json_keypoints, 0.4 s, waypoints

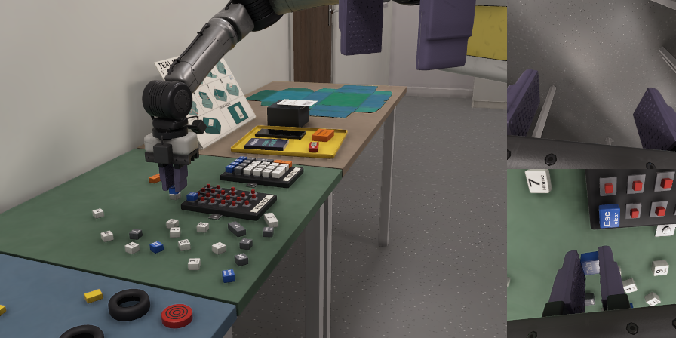R 453 -439 826, 0 0 -100, -77 64 -1, 17. L 402 200 1155, 0 0 -100, 0 -100 0, 94. Camera 677 563 1207, -35 -88 -33, -92 38 -4
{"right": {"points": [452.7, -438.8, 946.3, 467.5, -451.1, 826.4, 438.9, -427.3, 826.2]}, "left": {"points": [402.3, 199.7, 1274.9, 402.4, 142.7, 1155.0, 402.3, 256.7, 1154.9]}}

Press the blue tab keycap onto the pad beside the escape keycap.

{"right": {"points": [399.1, -465.0, 942.3, 410.1, -475.6, 822.3, 388.8, -454.0, 822.3]}, "left": {"points": [401.7, 199.6, 1274.5, 401.7, 142.6, 1154.5, 401.7, 256.6, 1154.6]}}
